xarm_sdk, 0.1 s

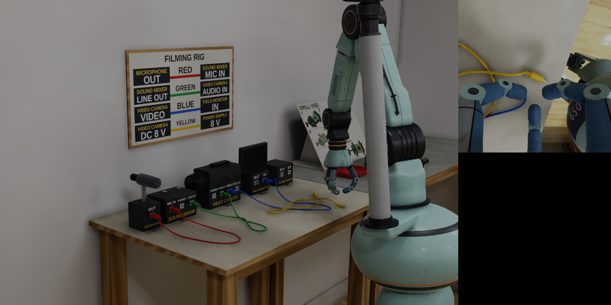R 230 -130 50, -12 4 -99, -94 33 12, 24, tips 0 -20 133, 17 10 133, -17 10 133. Base. Camera -743 1527 603, 65 -73 -21, -75 -66 0
arm.set_servo_cartesian([229.8, -129.5, 50.3, 172.8, 0.0, -109.5])
arm.set_gripper_position(141)
arm.move_thumb(0.0, -20.0, 132.6)
arm.move_index(17.0, 9.7, 132.7)
arm.move_middle(-17.3, 9.8, 132.8)
base.move(0.0, 0.0, 0.0)

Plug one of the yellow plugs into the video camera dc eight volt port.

arm.set_servo_cartesian([226.1, -135.9, 30.2, 173.4, -0.2, -109.5])
arm.set_gripper_position(144)
arm.move_thumb(0.0, -20.2, 132.7)
arm.move_index(17.2, 9.8, 132.8)
arm.move_middle(-17.6, 9.9, 132.9)
base.move(-0.2, 0.0, 0.0)
